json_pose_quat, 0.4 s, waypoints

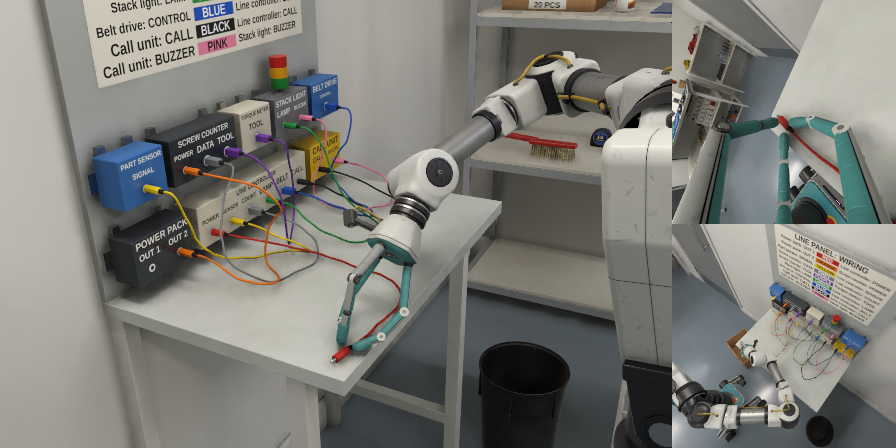R 430 81 23, 3 77 -64, -3 -64 -77, 18, tips 0 -16 200, 13 8 200, -14 8 200. Base. Camera -56 759 584, 54 -73 -41, -81 -58 -4
{"arm": {"position": [0.430, 0.081, 0.023], "rotation": [0.423, -0.906, 0.019, -0.009], "gripper": 0.018, "thumb": [0.000, -0.016, 0.200], "index": [0.013, 0.008, 0.200], "middle": [-0.014, 0.008, 0.200]}, "base": [0.000, 0.000, 0.000]}

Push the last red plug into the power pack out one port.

{"arm": {"position": [0.429, 0.084, 0.010], "rotation": [0.421, -0.907, 0.016, -0.006], "gripper": 0.019, "thumb": [0.000, -0.015, 0.199], "index": [0.014, 0.008, 0.200]}}
